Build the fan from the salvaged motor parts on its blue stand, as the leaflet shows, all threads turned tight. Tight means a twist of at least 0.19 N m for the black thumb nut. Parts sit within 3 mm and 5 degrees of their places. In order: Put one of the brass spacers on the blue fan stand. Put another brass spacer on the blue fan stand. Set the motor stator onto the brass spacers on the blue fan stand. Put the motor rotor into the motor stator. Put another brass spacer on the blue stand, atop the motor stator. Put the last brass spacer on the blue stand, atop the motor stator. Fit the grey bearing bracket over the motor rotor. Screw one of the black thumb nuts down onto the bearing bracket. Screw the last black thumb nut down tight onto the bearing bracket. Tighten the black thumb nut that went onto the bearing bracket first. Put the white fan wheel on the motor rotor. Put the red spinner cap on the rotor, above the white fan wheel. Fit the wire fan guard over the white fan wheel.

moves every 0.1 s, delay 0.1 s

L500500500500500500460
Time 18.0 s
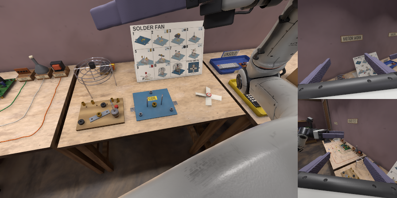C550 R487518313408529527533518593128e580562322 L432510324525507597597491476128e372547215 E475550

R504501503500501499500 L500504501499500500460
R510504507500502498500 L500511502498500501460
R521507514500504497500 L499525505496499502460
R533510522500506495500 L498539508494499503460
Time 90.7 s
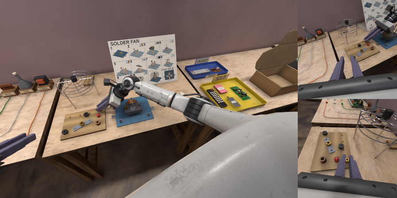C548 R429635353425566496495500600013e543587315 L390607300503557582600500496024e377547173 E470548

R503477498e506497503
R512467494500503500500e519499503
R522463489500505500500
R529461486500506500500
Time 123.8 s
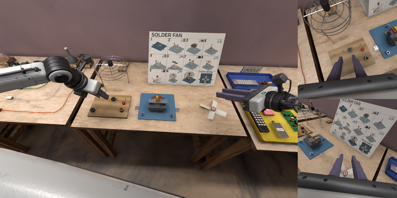C551 R583609347456557569585500553032e622577226 L440620347509593535597500475035e374546280 E513551

L481509491487488503500
L481509491487488502500
L481508490487488501500
L482508490487489501500
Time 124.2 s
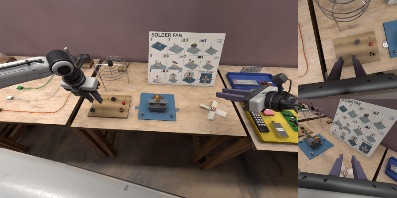C551 R583609347456557569585500553032e622577226 L431624343502599516600500493035e375547282 E513551

L484507491488490501500
L487506493490491500500
L493503496
L498501498
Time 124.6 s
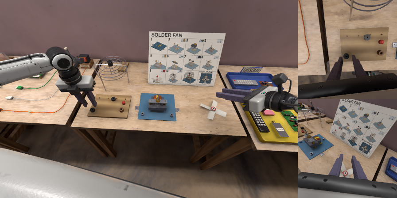C551 R583609347456557569585500553032e622577226 L425626340500600500600500508035e376548283 E513551

L499500499500500500500
hold
L500502500
L500507500
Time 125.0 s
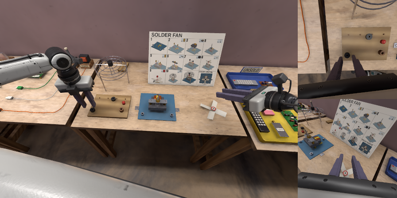C551 R583609347456557569585500553032e622577226 L425626339500600500600500508035e376548283 E513551

L499513499
L499516499500500501500
L499517499
L500515501500500500500
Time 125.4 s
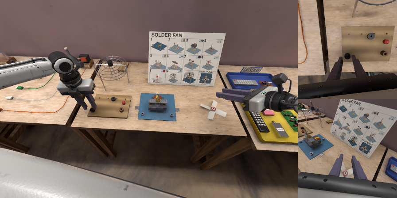C551 R583609347456557569585500553032e622577226 L425632339500600500600500508035e377550283 E513551

L500512501
L500507500
hold
L500500500
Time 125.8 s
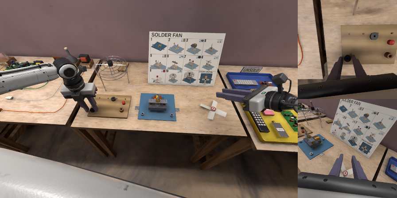C551 R583609347456557569585500553032e622577226 L425636339500600500600500508035e378551284 E513551

L500500500500500500481
hold
hold
hold
hold
